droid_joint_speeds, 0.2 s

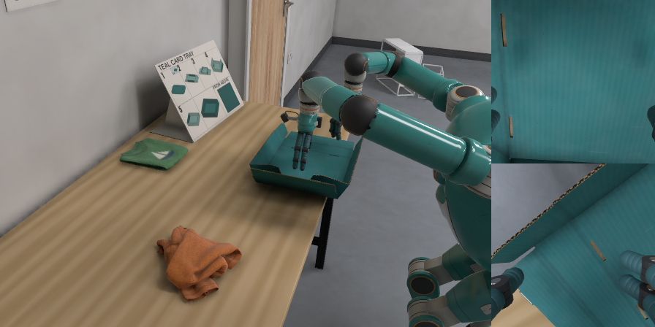R joints 111 75 -57 118 103 -101 17, 450 -191 892, 0 -1 -100, 58 81 -1, 83, tips 0 -52 146, 12 48 147, -12 48 146. L joints 139 40 -94 78 -68 83 -28, 558 5 878, 0 0 -100, -3 -100 0, 126, tips 0 75 146, 12 -74 146, -12 -74 147. Torso joints 324. Base. Camera 383 1286 1548, 24 -84 -48, -96 -29 3

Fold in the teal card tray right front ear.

[-0.04, 0.19, 0.05, 0.25, 0.10, 0.05, 0.47, 0.39, 0.000, 0.010, 0.000, 0.000, -0.012, 0.000, 0.000, -0.012, 0.000, -0.14, -0.02, -0.04, 0.08, -0.11, -0.15, 0.06, 0.00, 0.000, 0.000, 0.000, 0.000, 0.000, 0.000, 0.000, 0.000, 0.000, 0.000, 0.000, 0.000, 0.00]
